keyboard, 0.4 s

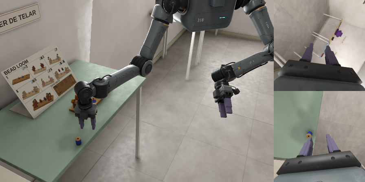R -227 835 906, 0 100 0, 100 0 -10, 46. L 430 742 903, -1 47 -88, 16 -87 -47, 41. Base. Camera 952, 1 57 82, 100 -1 0

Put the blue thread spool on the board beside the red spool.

R> a52 f30 s8 e13
